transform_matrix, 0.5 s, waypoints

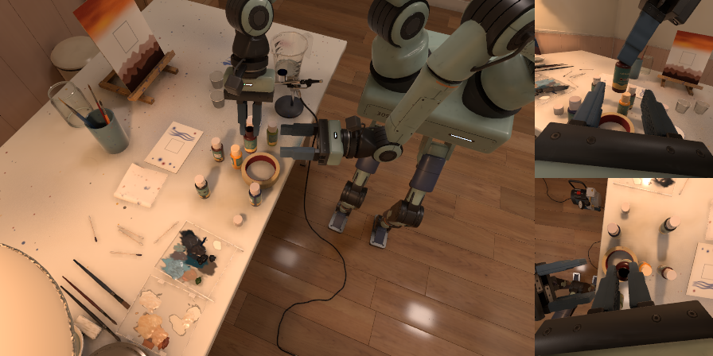R 316 -386 179, 33 10 -94, 31 -95 0, 17. L 288 -313 136, 35 -94 0, -94 -35 0, 52. Camera 708 -182 713, -47 -20 -86, -39 92 0
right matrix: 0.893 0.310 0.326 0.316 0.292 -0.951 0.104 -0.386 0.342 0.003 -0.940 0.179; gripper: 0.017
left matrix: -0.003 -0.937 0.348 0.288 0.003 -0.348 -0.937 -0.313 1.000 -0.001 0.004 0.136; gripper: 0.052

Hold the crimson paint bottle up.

right matrix: 0.880 0.352 0.319 0.305 0.331 -0.936 0.120 -0.369 0.341 0.000 -0.940 0.181; gripper: 0.013
left matrix: -0.001 -0.937 0.350 0.293 0.000 -0.350 -0.937 -0.328 1.000 -0.001 0.001 0.133; gripper: 0.049
